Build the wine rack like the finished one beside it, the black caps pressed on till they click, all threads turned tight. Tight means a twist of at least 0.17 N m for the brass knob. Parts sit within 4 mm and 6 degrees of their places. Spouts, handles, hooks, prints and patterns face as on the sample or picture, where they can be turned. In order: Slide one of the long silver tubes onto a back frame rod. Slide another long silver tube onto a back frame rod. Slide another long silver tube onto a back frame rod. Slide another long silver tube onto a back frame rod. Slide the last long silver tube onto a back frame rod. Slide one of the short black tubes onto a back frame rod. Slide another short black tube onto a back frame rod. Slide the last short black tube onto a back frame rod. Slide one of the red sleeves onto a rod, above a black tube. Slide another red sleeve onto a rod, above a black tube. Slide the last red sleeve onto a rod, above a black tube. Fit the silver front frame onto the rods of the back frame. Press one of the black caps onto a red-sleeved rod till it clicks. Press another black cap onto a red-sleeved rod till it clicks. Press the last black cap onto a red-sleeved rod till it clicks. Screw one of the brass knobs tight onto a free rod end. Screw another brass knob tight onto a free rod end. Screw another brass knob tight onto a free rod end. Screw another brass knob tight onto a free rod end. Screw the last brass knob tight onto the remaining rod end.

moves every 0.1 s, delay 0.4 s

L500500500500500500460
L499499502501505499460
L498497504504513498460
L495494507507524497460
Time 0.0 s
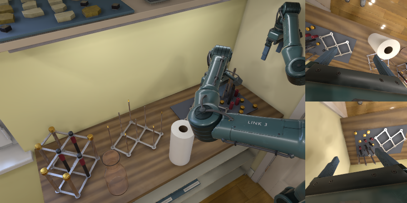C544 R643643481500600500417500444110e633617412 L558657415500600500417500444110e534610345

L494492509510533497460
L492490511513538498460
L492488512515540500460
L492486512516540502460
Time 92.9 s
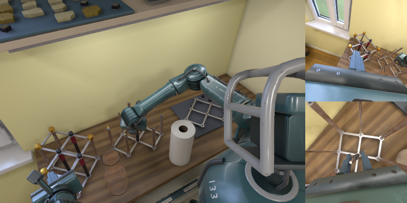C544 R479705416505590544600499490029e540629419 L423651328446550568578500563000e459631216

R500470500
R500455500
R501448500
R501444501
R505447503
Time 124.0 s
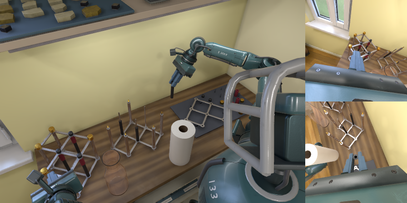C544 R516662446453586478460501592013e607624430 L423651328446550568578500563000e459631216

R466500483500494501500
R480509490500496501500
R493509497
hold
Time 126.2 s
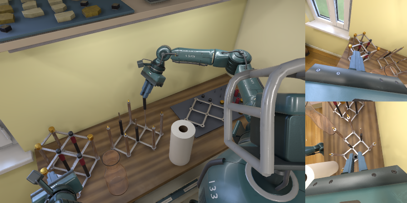C544 R487669434458585470443501582013e583622433 L423651327446550568578500563000e459631216

R500541500
R500537500
R500532500
R500523500
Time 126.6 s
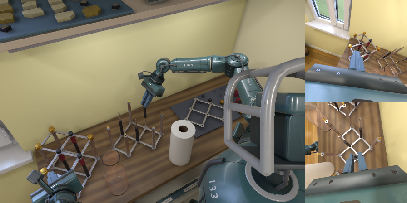C544 R487687434458585469443501582013e581628433 L423651328446550568578500563000e459631216

R500514500
R500506500
hold
hold
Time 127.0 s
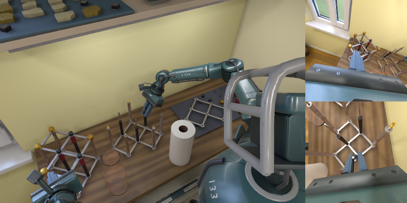C544 R487702434458586470443501582013e579633433 L423651328446550568578500563000e459631216

R500500500500500500516
hold
hold
hold
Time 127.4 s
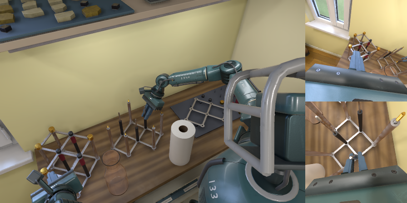C544 R487704434458585470443501582013e579634433 L423651328446550568578500563000e459631216

hold
hold
hold
hold
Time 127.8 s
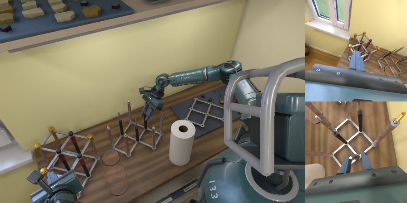C544 R487704434458585470443501582029e579634433 L423651328446550568578500563000e459631216

hold
hold
R501487500500500500505e501492501
R501472500e505486502
R500456501e506483501
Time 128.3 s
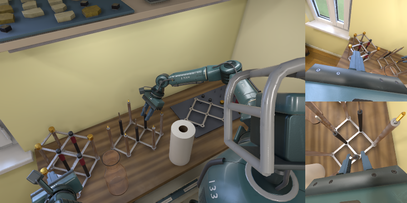C544 R487704434458585470443501582029e579634433 L423651328446550568578500563000e459631216

R503450501e510481500
R516455506500502499500e521483500
R532467512501505498500e532491500
R543484517501507498500
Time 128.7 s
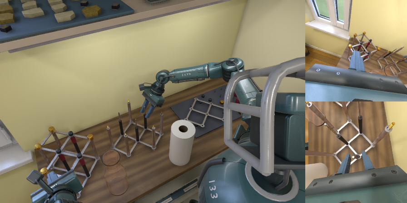C544 R488694434458585470443501582034e581629433 L423651328446550568578500562000e459631216

R549500519501508498500
R552510520501508497500
R552512521501508497500
R552512520501507497500
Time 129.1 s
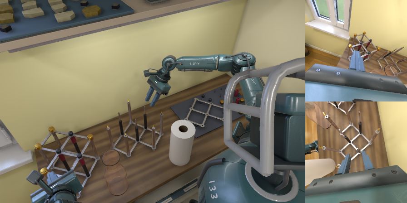C544 R499680438457586473448501585034e593625432 L423651328446550568578500562000e459631216

R553513520501507497500
R552513520502508497500
R552513520502508497500
R552513519501508497500
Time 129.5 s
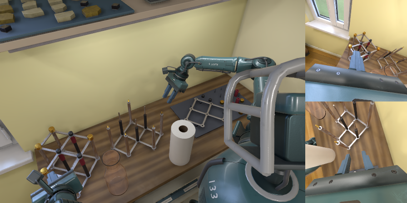C544 R521684445458588479458501591034e612629428 L423651328446550568578500562000e459631216

R552513520500508497500
R552513520501508497500e527510480
R552512520501508497500
R552513520501508497500
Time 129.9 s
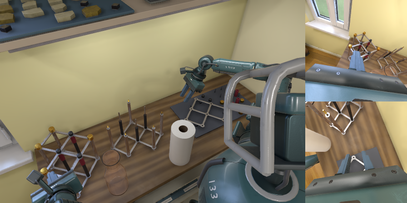C544 R542689452459590486469501595034e627632420 L423651328446550568578500562000e459631216

R553513520500508497500
R553513519501508497500
R552512519501507497500
R552512520501507497500e510506489
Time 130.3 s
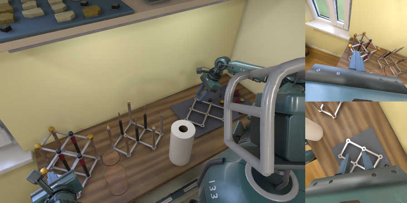C544 R564695460462592491480501598034e637635412 L423651328446550568578500562000e459631216

R552513520500508497500
R553513519500508497500
R553513519500508496500
R552513519500508496500
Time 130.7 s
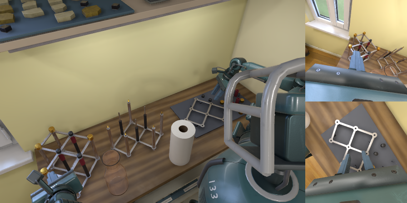C544 R586700467464593496490501600034e643637406 L423651327446550568578500562000e459631216

R550515518500508497500e498504502
R540515515501506498500e497506503
R527513510501504498500
R513507505
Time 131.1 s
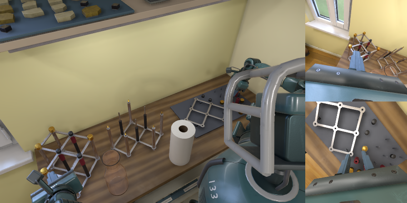C544 R608705474468595499502502600034e644637404 L423651327446550568578500562000e459631216

R504503502500501499500
hold
R500500500
R500500500
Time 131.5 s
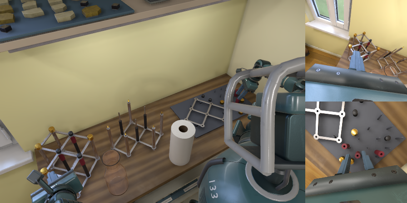C544 R621710478470596502509501600034e643639405 L423651328446550568578500562000e459631216

R500505500
R500511500
R500517500
R499519500
R499516500
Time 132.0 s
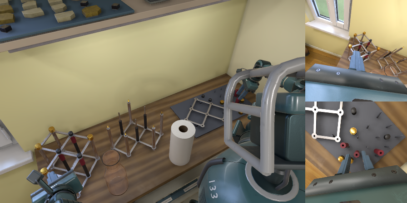C544 R621711478471596502509501600034e643639406 L423651327446550568578500563000e459631216

R500511500
hold
R500502500
hold
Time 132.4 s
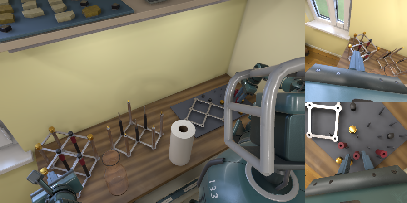C544 R621717478471596501509501600034e642640407 L423651328446550568578500563000e459631216

hold
R500500500500500500476
hold
hold
hold
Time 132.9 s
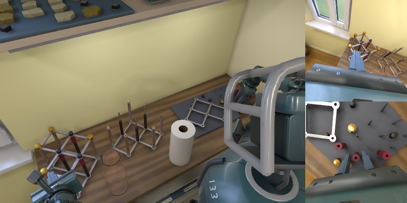C544 R621720478471596502509501600034e641640408 L423651328446550568578500563000e459631216

hold
hold
hold
hold
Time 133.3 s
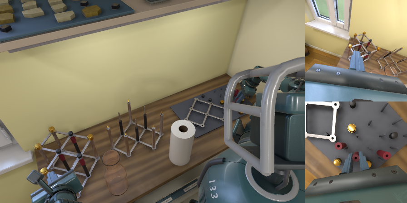C544 R621720478471596501509501600018e641640408 L423651328446550568578500563000e459631216

R500486500
R498472499e508496492
R491461495
R481459491
R468466484
R457477479
R451484476e505497494
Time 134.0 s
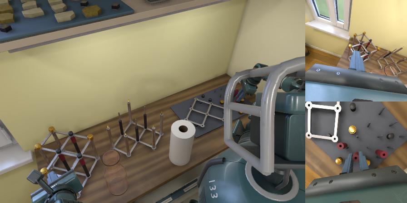C544 R620712478471596502509501600018e644638405 L423651328446550568578500563000e459631216

R450485476e501500499
R451485476e499501501
R450485476
R450485476
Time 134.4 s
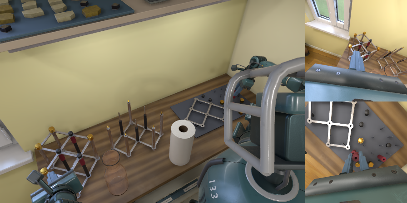C544 R606699471472596502509501600018e647635401 L423651327446550568578500563000e459631216

R450486475
R451485476
R451485476
R451485476500500501500e482500518
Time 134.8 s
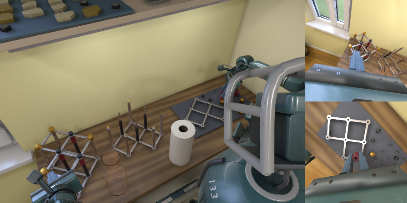C544 R585693462472596502509501600018e646634403 L423651328446550568578500563000e459631216

R451486476
R451485476
R450485475
R450485475
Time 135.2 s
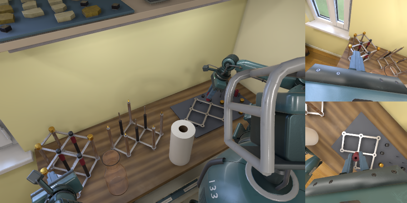C544 R564687453472596502509501600018e640633410 L423651328446550568578500563000e459631216

R450485475
R451485476
R451485476
R451485476
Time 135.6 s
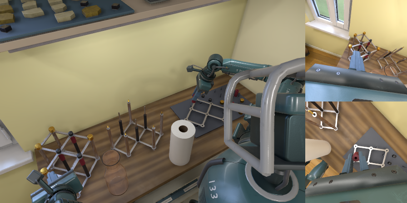C544 R546682445471596502509500600018e632632417 L423651328446550568578500563000e459631216

R451486475e451490514
R450489475e450489511
R450493476e448488507
R450497475
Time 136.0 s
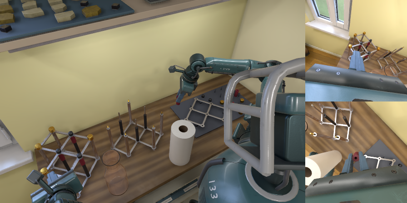C544 R523675434472596502509500600018e610629429 L423651328446550568578500563000e459631216

R450499475
R449500475
R451501476499500500500
R464506481
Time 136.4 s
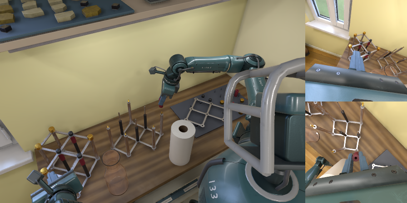C544 R502671425472596502509500600018e588624433 L423651328446550568578500563000e459631216

R480511489
R492510497
hold
R500500500
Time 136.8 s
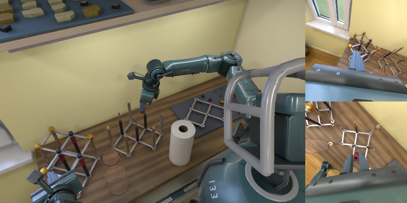C544 R481671416473596502509501600018e567623431 L423651327446550568578500563000e459631216

hold
hold
hold
R500505500
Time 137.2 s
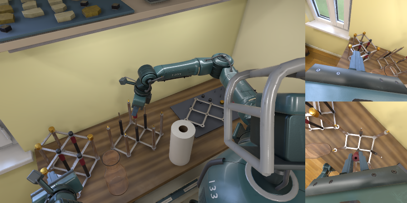C544 R478674414472596502509501600018e565624431 L423651328446550568578500562000e459631216

R500510500
R501514500501500500500
R501513500
R500509500
hold
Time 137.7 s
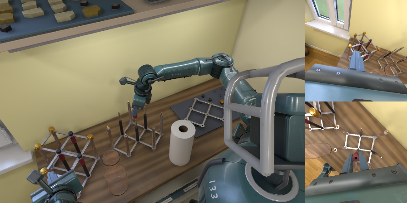C544 R478675414472596502509501600018e565625431 L423651327446550568578500563000e459631216

hold
hold
R500508500
R500518500
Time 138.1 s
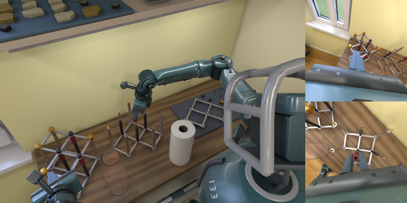C544 R478680414472596503509500600018e565626431 L423651328446550568578500563000e459631216

R500527500
R500529500e500507500
R500523500e499505500
R501514500
R501506500
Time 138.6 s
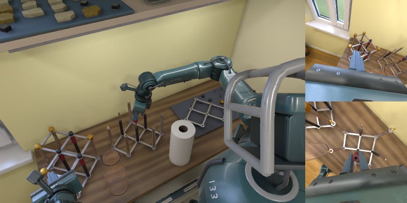C544 R478685414472596503509500600018e565629431 L423651328446550568578500563000e459631216

hold
hold
R500500500500500500516
hold
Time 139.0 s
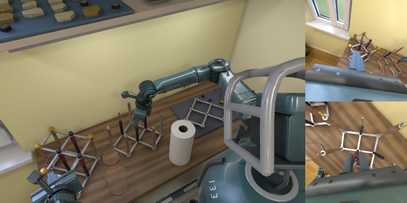C544 R478693414472596503509500600018e565630431 L423651328446550568578500563000e459631216

hold
hold
hold
hold
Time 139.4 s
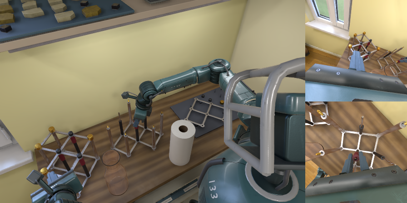C544 R478693414472596503509500600027e565630431 L423651328446550568578500563000e459631216

R500486500
R503472502
R514462507500498500500
R529464513500496500500
R542475520500493500500
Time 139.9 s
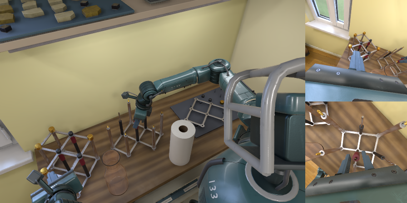C544 R478692414472596503509500600034e565630431 L423651328446550568578500563000e459631216

R549489524500492500500
R553498525500492500500
R553501525500492500500
R553506524500492500500
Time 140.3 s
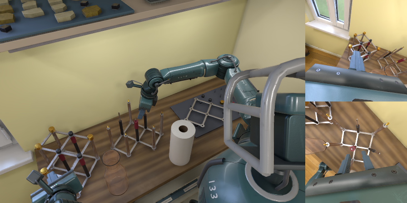C544 R489678419472596501504500600034e577626433 L423651328446550568578500562000e459631216

R552512524500492499500
R552516524500492499500
R551516525500492500500
R552516524500492500500
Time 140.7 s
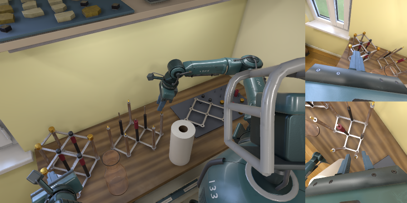C544 R511678428471596498492500600034e601628431 L423651328446550568578500562000e459631216

R552516524500492499500
R551517524500492499500
R551517524500492500500
R552516524500492500500
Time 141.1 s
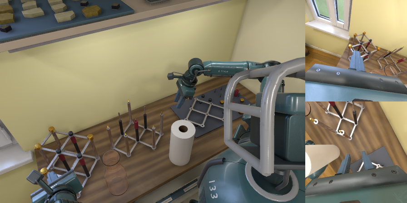C544 R533684437471596494481500598034e621630424 L423651328446550568578500562000e459631216

R552516524500492499500
R551516524500491499500
R552517524500491500500
R552516524500492500500
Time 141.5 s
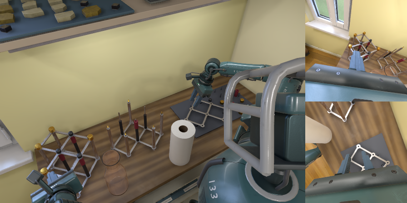C544 R554691446472595491470500595034e634630415 L423651328446550568578500562000e459631216

R552516524500492500500
R551516524500492499500
R552517524500492499500
R551517524500492500500
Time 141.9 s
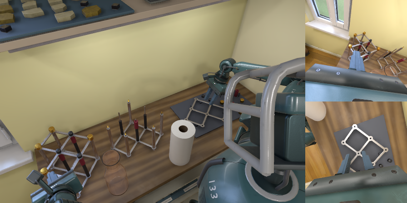C544 R576698455473595487459501591034e640629409 L423651328446550568578500562000e459631216

R549518523500492500500
R539518518500493499500
R527516512501495499500
R514509506
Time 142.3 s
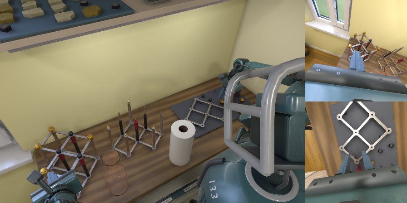C544 R595703463474595484450501587034e641629408 L423651328446550568578500562000e459631216

Re503516497
hold
hold
hold
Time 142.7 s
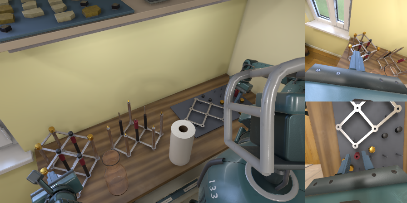C544 R610710469476595482443501582034e638630411 L423651328446550568578500562000e459631216

R500505500
R501511501
R501516501
R501518500
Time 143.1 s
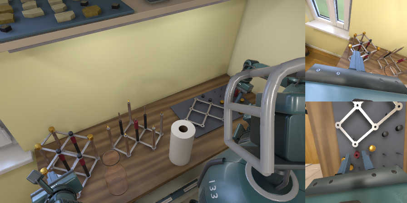C544 R610710469476595482443501582034e639634410 L423651328446550568578500563000e459631216

R500516500
R500511500
R500505500
hold
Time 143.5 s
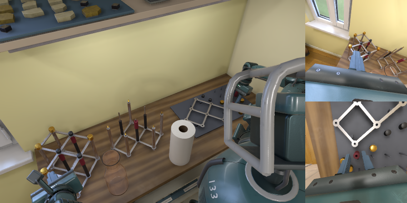C544 R611716469476595482443501582034e637634412 L423651328446550568578500563000e459631216

hold
R499500500500500500476
hold
R500500500
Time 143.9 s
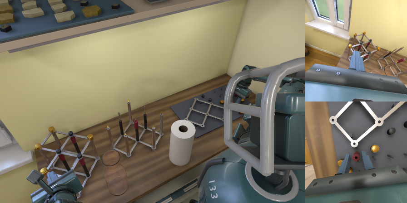C544 R611719469476595482443501582034e636634413 L423651328446550568578500563000e459631216

hold
hold
hold
R499486500
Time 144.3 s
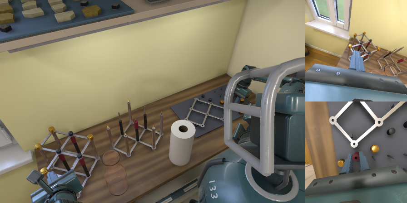C544 R611719469476595482443501582017e636634413 L423651328446550568578500563000e459631216

R495473499
R484464494
R470463489e509498492
R459468486e506500494
R452476484
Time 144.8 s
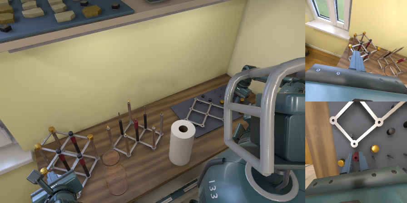C544 R610716469476595482443501582017e638633412 L423651328446550568578500563000e459631216

R450482483
R447484483
R447485482
R448485482
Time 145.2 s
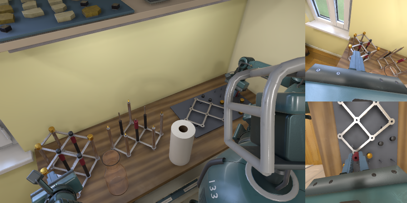C544 R597702465476596483443501582017e640633409 L423651327446550568578500563000e459631216

R448485482
R448485483
R448485483
R448484483
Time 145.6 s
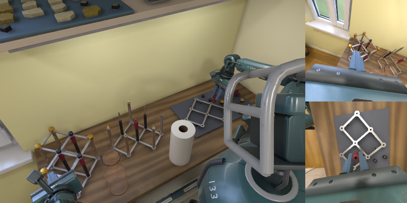C544 R575695459477596482443501582017e636631414 L423651328446550568578500563000e459631216

R448485482
R448485482
R448485482500500501500
R448484483e462494514
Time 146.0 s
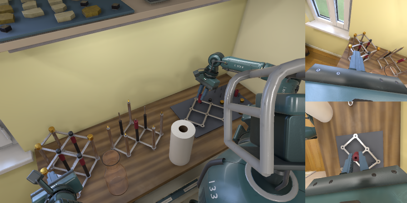C544 R554689453477596482443502582017e626631421 L423651328446550568578500563000e459631216

R448484483e460491513 Le499497500
R448484482e456491511
R449486483e457492508
R448485482
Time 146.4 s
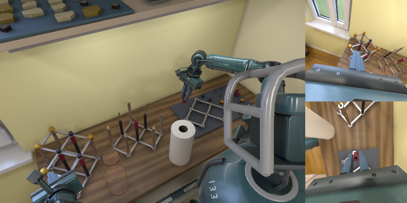C544 R532683446477596482443501582017e612630428 L423651328446550568578500563000e459631216

R448485482
R448485482
R448489483
R448493482
